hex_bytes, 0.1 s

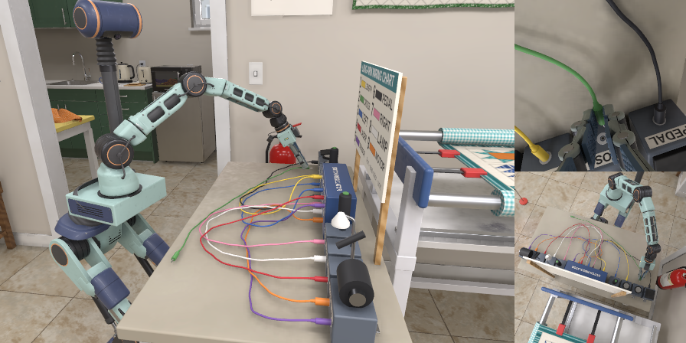R 204 498 1432, 51 86 1, 13 -9 99, 11. Base. Camera 548, 0 35 94, 100 0 0

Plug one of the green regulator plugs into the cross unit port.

7BF7EA819800800800FFC800800800
